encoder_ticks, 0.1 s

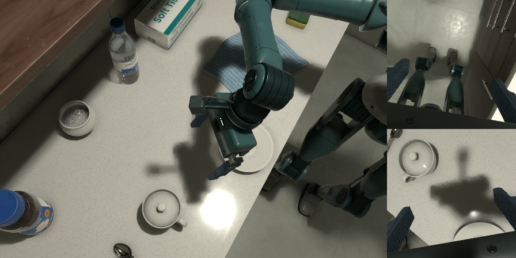R joints 46 76 -35 112 -115 94 -111, 453 -443 169, 33 -22 -92, -66 -75 -6, 110. L joints 104 12 -83 90 -76 99 -99, 416 -16 254, 0 0 -100, 0 -100 0, 110. Torso joints 468. Camera 658 -396 737, -37 -14 -92, -53 84 8
2572,2912,1652,3319,734,3113,782,110,3230,2180,1099,3075,1180,3175,916,110,468

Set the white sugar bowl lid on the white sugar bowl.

2633,2854,1545,3281,604,3091,832,110,3230,2180,1099,3074,1181,3176,916,110,468
